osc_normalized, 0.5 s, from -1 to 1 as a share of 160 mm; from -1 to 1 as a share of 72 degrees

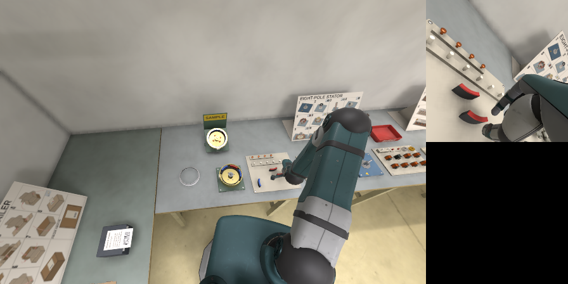R 516 -103 861, 5 -20 -98, 100 2 4, 9, tips 15 30 124, 15 64 126, 6 43 74. Base. Head 14 55. Camera 11 190 1758, 56 14 -82, 24 -97 0

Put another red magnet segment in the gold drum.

[-0.002, 0.025, -0.019, -0.081, -0.020, 0.097, 0.81, 0.000, 0.000, 0.000, 0.000, 0.000, 0.000, 0.000, 0.000, 0.000, 0.000, 0.000, 0.000, 0.000, 0.000]
